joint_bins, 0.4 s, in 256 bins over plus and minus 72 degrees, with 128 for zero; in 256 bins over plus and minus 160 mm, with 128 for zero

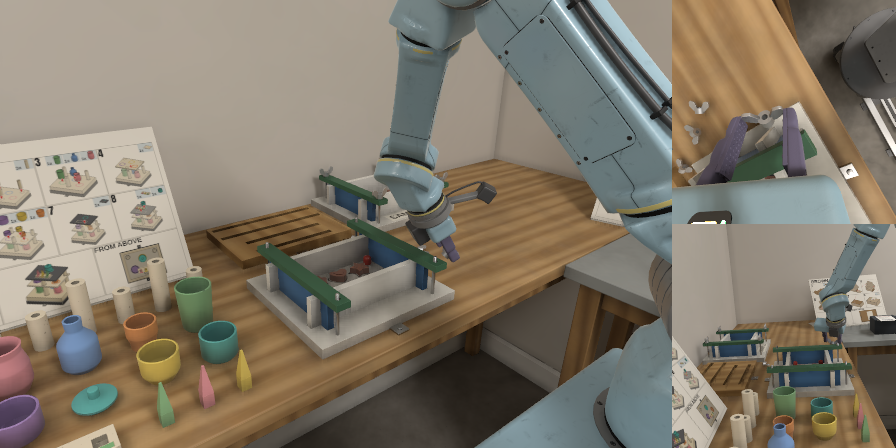R joints -33 36 -35 126 -29 38 -59, 442 -55 889, -11 -50 -86, -93 35 -9, 41. Torso joints 498. Camera -42 525 1251, 75 -53 -39, -58 -82 -1

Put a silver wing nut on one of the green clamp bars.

92 142 112 135 86 140 145 110 128
